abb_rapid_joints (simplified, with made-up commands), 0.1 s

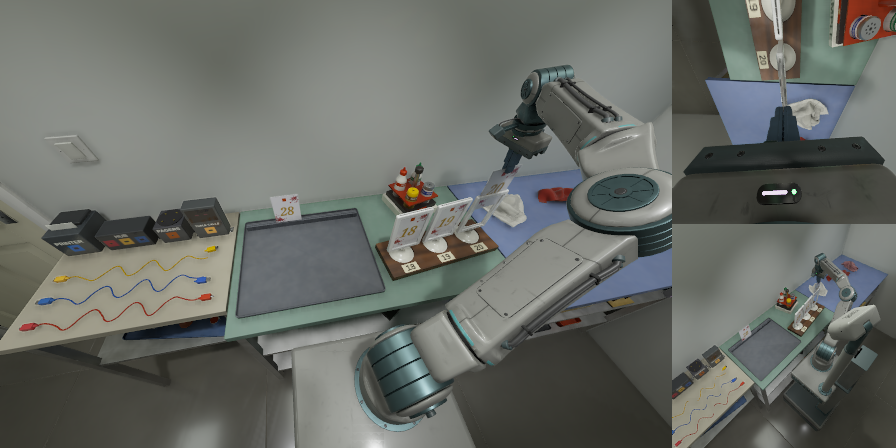R joints 80 49 74 66 -58 89 64, 477 -460 328, 2 -21 -98, 99 15 -1, 0. Torso joints 555. Base. Camera 1 137 715, 66 -12 -74, -17 -98 0
MoveAbsJ [79.5,49.3,74.2,66.3,-58.1,89.4,63.7], v10, fine, tool0;
g_MoveTo 0.2;
Set_torso [554.7];
Set_base [0.0,0.0,0.0];

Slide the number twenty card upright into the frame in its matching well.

MoveAbsJ [80.4,51.5,73.6,69.4,-58.9,86.6,65.3], v300, fine, tool0;
Set_base [-0.1,0.0,0.0];
